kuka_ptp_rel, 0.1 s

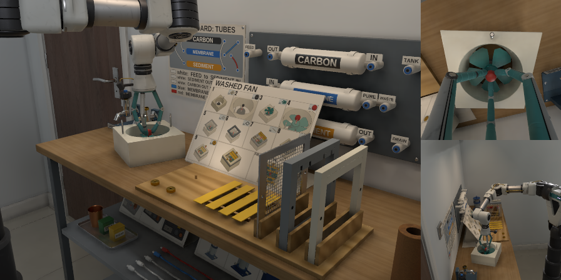R joints 88 43 -105 86 -91 72 -158, 550 -185 86, 1 0 -100, 93 38 1, 22, tips 0 -16 199, 14 9 199, -16 10 199. Torso joints 478. Base. Camera -600 -951 513, 86 39 -32, 41 -91 -1

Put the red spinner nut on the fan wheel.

PTP_REL {A1 -0.14, A2 -0.06, A3 -0.02, A4 -0.18, A5 -0.05, A6 -0.12, A7 -0.09}
GRIP(7.1)
